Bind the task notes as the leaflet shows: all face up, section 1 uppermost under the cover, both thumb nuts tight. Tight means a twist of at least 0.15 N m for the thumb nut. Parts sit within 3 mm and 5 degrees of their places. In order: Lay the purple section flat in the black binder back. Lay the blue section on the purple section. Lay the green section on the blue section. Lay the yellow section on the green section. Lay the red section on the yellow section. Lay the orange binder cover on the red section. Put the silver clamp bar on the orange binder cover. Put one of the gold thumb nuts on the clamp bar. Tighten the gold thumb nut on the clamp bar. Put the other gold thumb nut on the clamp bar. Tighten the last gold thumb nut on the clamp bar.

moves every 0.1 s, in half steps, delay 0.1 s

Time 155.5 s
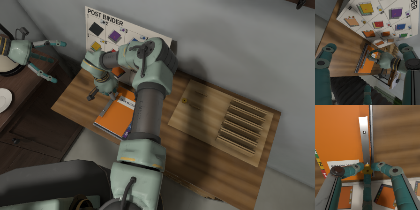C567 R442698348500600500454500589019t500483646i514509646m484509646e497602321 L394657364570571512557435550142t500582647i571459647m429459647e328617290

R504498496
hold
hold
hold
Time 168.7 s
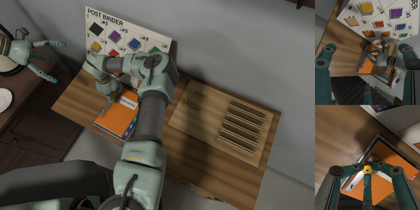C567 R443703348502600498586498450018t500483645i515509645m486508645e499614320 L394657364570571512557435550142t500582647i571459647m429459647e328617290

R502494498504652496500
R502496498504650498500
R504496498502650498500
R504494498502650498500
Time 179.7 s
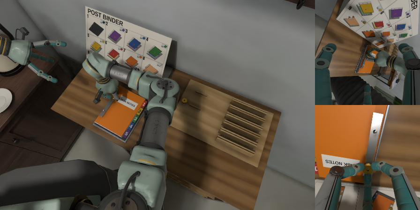C567 R443703349502600498436503577019t500483645i516508646m486509645e502635313 L394657364570571512557435550142t500582647i571459647m429459647e328617290

hold
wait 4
R500492496
hold
hold
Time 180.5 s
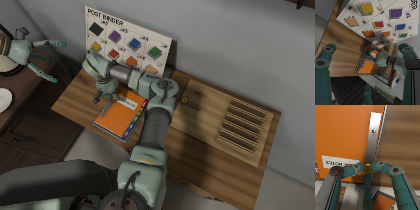C567 R443703348502600498437503578019t500483645i516508646m486509645e502635313 L394657364570571512557435550142t500582647i571459647m429459647e328617290

Ri485494492m512494494
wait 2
Rt500504498i492497496m506497497
Rt500499500i500499500m501500500
Rt500498500i501500500m499501500
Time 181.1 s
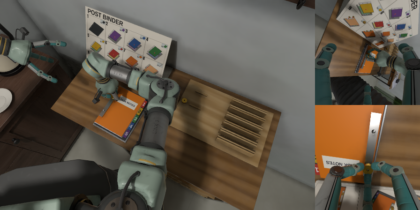C567 R443703348502600498437503578019t500483645i516509646m485509645e502635313 L394657364570571512557435550142t500582647i571459647m429459647e328617290

Rt500497500i502501500m498501500
Rt500497500i502502500m497501500
hold
Rt500498500i502501500m498501500
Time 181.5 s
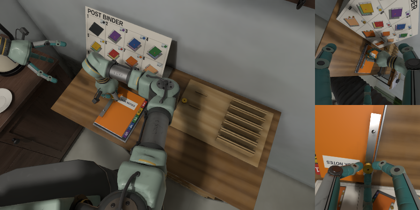C567 R443702348502600498437503578025t500480646i518510646m483510646e502635313 L394657364570571512557435550142t500582647i571459647m429459647e328617290

Rt500498501i502501500m498501500
Rt500498501m498501500
Ri501501500
R500498498500476500500t500499500
R500498498500434502500t500499500m499501500
R500498498498392502500
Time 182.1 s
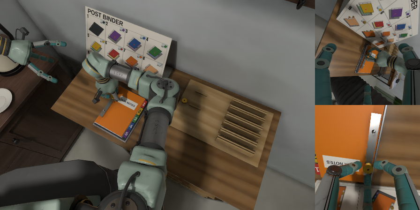C567 R443702348502600498436503577031t500477646i521512646m480512646e502635313 L394657364570571512557435550142t500582647i571459647m429459647e328617290

R502496498498366502500
R502498496498356502500
R502496498498352502500
R500498496496350504500
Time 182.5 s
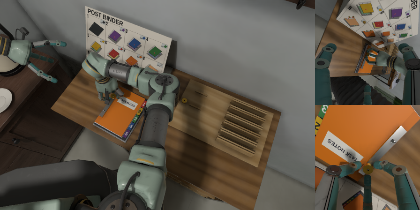C567 R443702348502600499403503524032t500476646i521512646m479513646e502630315 L394657364570571512557435550142t500582647i571459647m429459647e328617290

R500498498496350502500
R500498498496350502500
R500498498498350502500
R500496496496350504500
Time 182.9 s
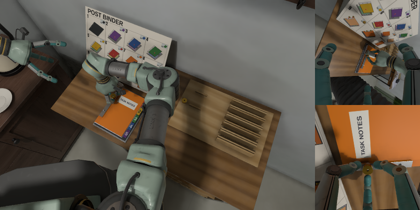C567 R443703348502600498416501446032t500476646i521512646m479513646e502625317 L394657364570571512557435550142t500582647i571459647m429459647e328617290

R502496496496350504500
R502496496496350504500
R502496498498350504500
R500498498498350502500
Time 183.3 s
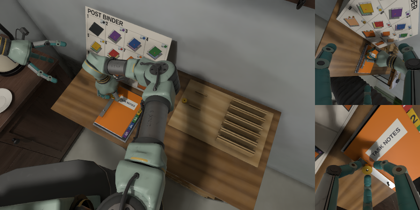C567 R443702348502600498481499402032t500476646i521512646m479513646e501620318 L394657364570571512557435550142t500582647i571459647m429459647e328617290

R500496498498350502500
R500498498498350502500
R502496498498350504500
R502498496496350504500
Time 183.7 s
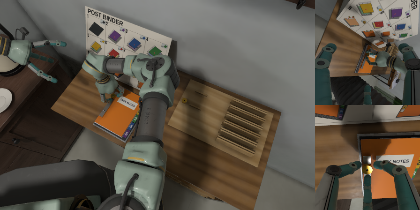C567 R443702348502600499549498413032t500476646i521512646m479513646e500615319 L394657364570571512557435550142t500582647i571459647m429459647e328617290

R502496496496350502500
R500498496496350502500
R500496498498350502500
R500496498498350504500
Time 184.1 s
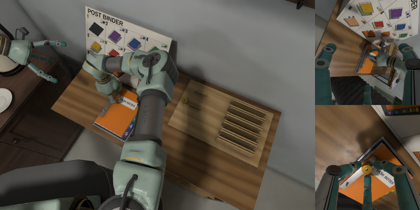C567 R443703348502600498599497486032t500476646i521512646m479513646e498611320 L394657364570571512557435550142t500582647i571459647m429459647e328617290

R502496498498350504500
R502496498496350504500
R502498496496350502500
R500498498498350502500
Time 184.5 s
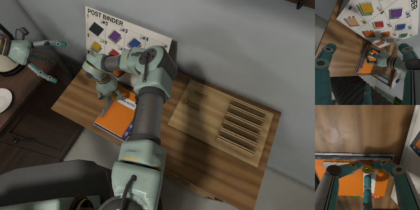C567 R443702348502600498578499562032t500476646i521512646m479513646e497608321 L394657364570571512557435550142t500582647i571459647m429459647e328617290

R500498498498350502500
R500498496496350504500
R502496498496350502500
R502496498498374502500
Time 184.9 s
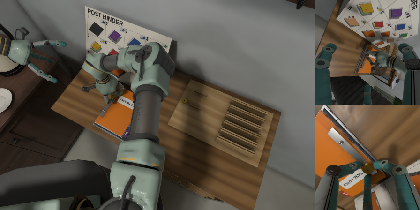C567 R443703348502600498509501600032t500476646i521512646m479513646e495606321 L394657364570571512557435550142t500582647i571459647m429459647e328617290

R502496498498418502500
R500498496
hold
hold
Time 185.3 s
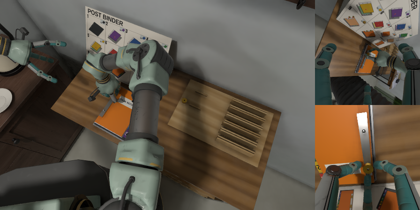C567 R443702348502600498456503590032t500476646i521512646m479513646e494604322 L394657364570571512557435550142t500582647i571459647m429459647e328617290

hold
hold
Rt500505500i496498500m503498500
hold
Rt500505500i496498500
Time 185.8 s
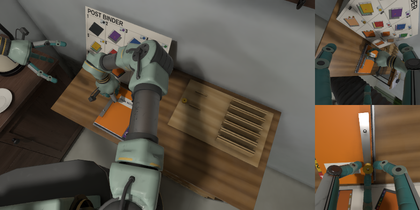C567 R443702348502600498455503589029t500478647i519511646m480512646e494604322 L394657364570571512557435550142t500582647i571459647m429459647e328617290

Rt500503500i497498500m503498500
Rm503498500
Rt500504498i494497497m505497498
Rt500506497i492495496m506496497
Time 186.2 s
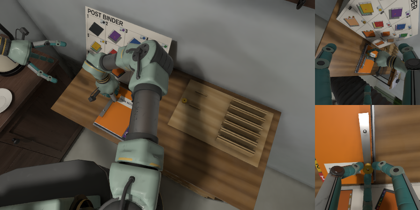C567 R443702348502600498455503589022t500481647i517510647m484510646e494604322 L394657364570571512557435550142t500582647i571459647m429459647e328617290

hold
Rt500507497i491495496m506496497
Rt500508497i490494495m508496496
R502496498502524500500m507496497
R502496498502566498500i491495496
R502496498504608498500t500507497m506496497
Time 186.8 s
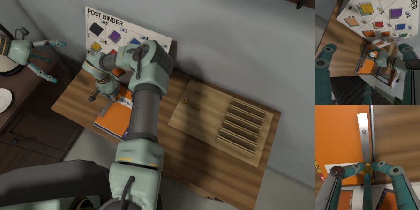C567 R443703348502600498459503591019t500483646i516509646m485509645e494604322 L394657364570571512557435550142t500582647i571459647m429459647e328617290

R502496498504634496500
R502496498504646496500
R502496498504648498500
R502496498504650498500t500508497i489495495m507495497
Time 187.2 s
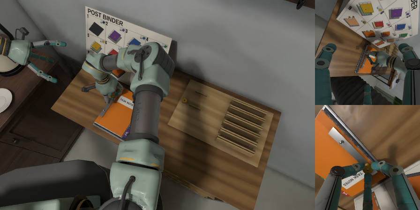C567 R443703348502600498517501598020t500483646i516508646m485509645e495606321 L394657364570571512557435550142t500582647i571459647m429459647e328617290

R504496498504650498500m507494496
R502496498502650498500i489496495
R502496498502650498500m507495496
R502496498502652496500t500508497i490497496m506496497
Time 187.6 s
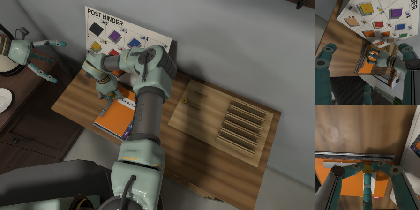C567 R443703348502600498588499547019t500483646i516508646m485509645e497608321 L394657364570571512557435550142t500582647i571459647m429459647e328617290

R502496496504652496500t500507497i491497496
R502496496504650496500m505496497
R504496496504650496500
R504498496504650498500t500506497i492497496
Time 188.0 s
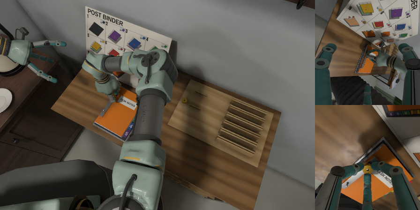C567 R443702349502600498595497468020t500483646i516509646m485509646e498611320 L394657364570571512557435550142t500582647i571459647m429459647e328617290

R502496496502650498500
R502496496502650498500i493497497m506497497
R502496496502650496500t500508497i492497497m507496497
R502496496502650496500i490496496m508495496
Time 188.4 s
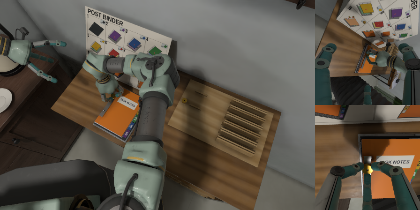C567 R443703349502600498542498409020t500482646i515509646m484509646e500615319 L394657364570571512557435550142t500582647i571459647m429459647e328617290

R502496496504650496500t500508496
R500496496504650496500t500508497i491496496
R500496496504650498500t500507497i492497496m507496497
R500496496504650498500t500506497m506496497
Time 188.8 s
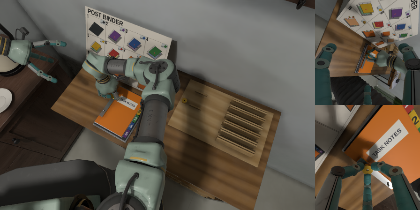C567 R443703349502600498473499404019t500483646i515509646m484509646e501619318 L394657364570571512557435550142t500582647i571459647m429459647e328617290

R500496496504650498500i493497496
R500496496502650498500i493498497
R500496496502652498500t500506498
R500496498502652498500t500507497i492497496m508495496
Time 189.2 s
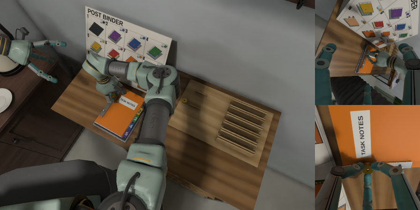C567 R443703348502600498407501462019t500483646i515509646m484510646e502624317 L394657364570571512557435550142t500582647i571459647m429459647e328617290

R500496498502650496500i491497496m508494496
R500496498504650496500t500506497m507494496
R500496498504650496500t500505498i493498497m505495497e491544485
R500496498504626498500t500503499i494499498m504496498
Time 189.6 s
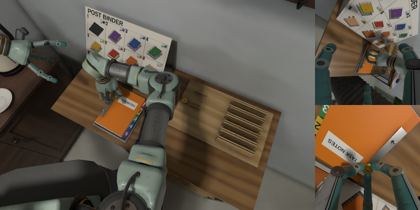C567 R443703348502600498409503542019t500483646i515509646m484510646e502630315 L394657364570571512557435550142t500582647i571459647m429459647e328617290

R502496498502584500500
hold
R502498498
Ri494500498m503496498
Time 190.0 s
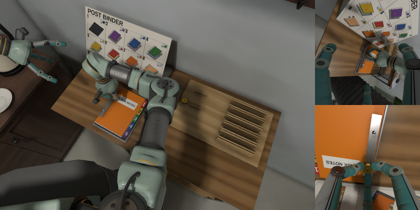C567 R443702348502600498437503578020t500483646i516509646m484510646e502635313 L394657364570571512557435550142t500582647i571459647m429459647e328617290

hold
Rt500504498i493499497m504495498
Rt500502499i497500499m502498499
Rt500499500i500500501m501500500
Rt500498500i501501500m499501500
Rt500497500i502502500m497501500
Rt500496500i503502499m496502500
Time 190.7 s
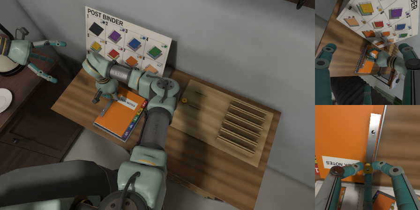C567 R443703348502600498438503578023t500481646i517509647m484511646e502635313 L394657364570571512557435550142t500582647i571459647m429459647e328617290

Rt500496500i503502500
Rt500497500m498501500
Rt500498500i502501500
Ri501501500m499500500
Rt500499500
R500496498500476500500
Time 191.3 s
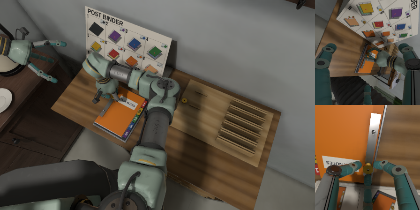C567 R443703348502600498438503578031t500476646i521512647m480512646e502635313 L394657364570571512557435550142t500582647i571459647m429459647e328617290

R500498498500432500500
R500498498498388502500
R500498496498362502500
R502498498496352502500
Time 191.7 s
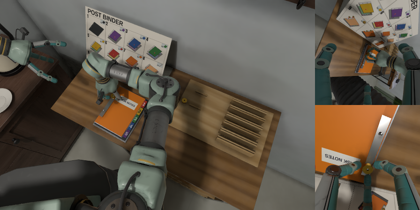C567 R443703348502600498424503565032t500476646i521512647m479512646e502633314 L394657364570571512557435550142t500582647i571459647m429459647e328617290

R502498498498348502500
R502498498496348502500
R500498498496348504500
R500498498496348504500
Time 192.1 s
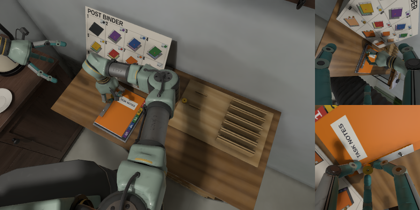C567 R443703348502600498402502482032t500476646i521512647m479512646e502627316 L394657364570571512557435550142t500582647i571459647m429459647e328617290

R500498498498348504500
R500498496498346504500
R500496496498346502500
R502496496498346502500
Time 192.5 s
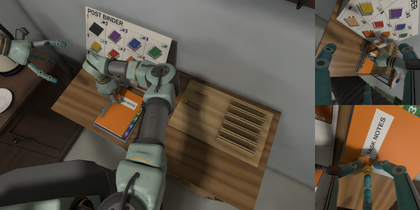C567 R443703349502600498438500422032t500476646i521512647m479512646e501622318 L394657364570571512557435550142t500582647i571459647m429459647e328617290

R502496498498348502500
R502496498496348502500
R500498498496348502500
R500496498496346504500
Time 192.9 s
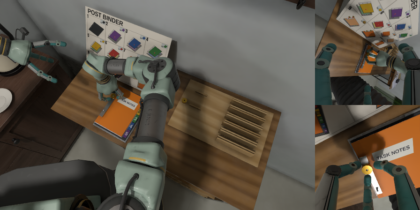C567 R443703348502600499516498401032t500476646i521512647m479512646e500617319 L394657364570571512557435550142t500582647i571459647m429459647e328617290

R500498496496346504500
R502496498498346504500
R502498496498348504500
R502496498498348504500
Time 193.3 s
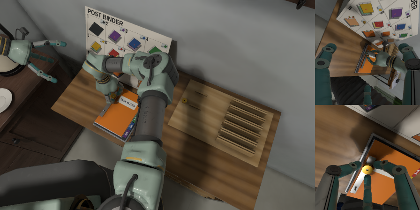C567 R443703348502600498589497454032t500476646i521512647m479512646e499613320 L394657364570571512557435550142t500582647i571459647m429459647e328617290

R500496496496348502500
R500498498498346502500
R500496498498346502500
R502498498498346504500
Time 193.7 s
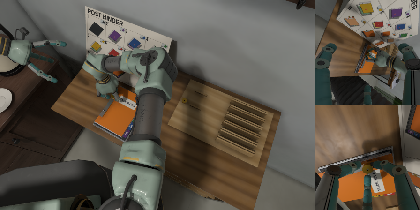C567 R443703348502600498594498534032t500476646i521512647m479512646e497609321 L394657364570571512557435550142t500582647i571459647m429459647e328617290

R502498498496346504500
R502496498496348502500
R500498496496348502500
R500496496498372502500
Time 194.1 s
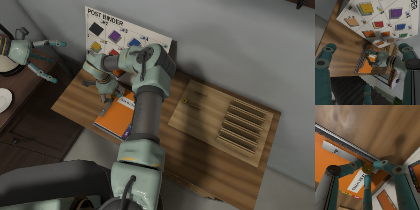C567 R443703348502600498538501592032t500476646i521512647m479512646e496607321 L394657364570571512557435550142t500582647i571459647m429459647e328617290

R500498496498416502500
hold
R502498498500484500500
hold
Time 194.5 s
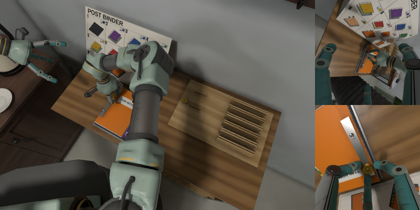C567 R443703348502600498484502599032t500476646i521512647m479512646e494605322 L394657364570571512557435550142t500582647i571459647m429459647e328617290

hold
hold
Rt500505500i496498500m503498500
R500498496
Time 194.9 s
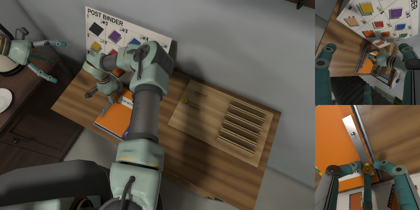C567 R443703349502600498481502598032t500476646i521512647m479512646e494605322 L394657364570571512557435550142t500582647i571459647m429459647e328617290

Rt500505500i496497500m503498500
Rt500504500i496497500m503498500
Rm503498500
Rt500502499i496498498m502498499
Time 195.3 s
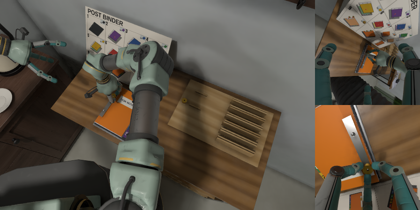C567 R443703348502600498482502598022t500482647i517509647m483510646e494605322 L394657364570571512557435550142t500582647i571459647m429459647e328617290

Rt500506497i491495495m507496496
Rt500509495i488493493m511494494
Rm510495495
hold
R502498498500524500500t500508496i488493493m510495495
R502498498502566500500t500509496i487492493m510494495
